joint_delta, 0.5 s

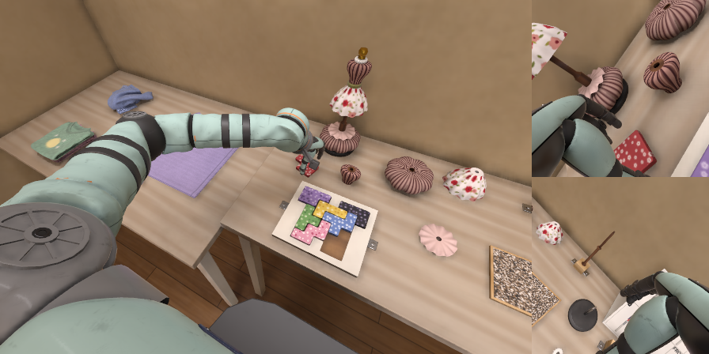R joints -12 89 39 100 116 -90 34, 399 -526 306, 0 0 -100, 100 0 0, 81, tips 13 -10 103, 18 89 104, 3 89 105. L joints 57 51 -62 98 61 -68 69, 546 158 54, -1 0 -100, -97 25 1, 43, tips 13 -1 105, 13 -77 106, 5 -36 62. Torso joints 295. Base. Head 29 48. Camera 100 37 567, 53 32 -78, 48 -87 -4

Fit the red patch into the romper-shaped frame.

R500499501500500499500500t500500500 L502488497443507558415500t500500500i500500500m500500500 B500500500
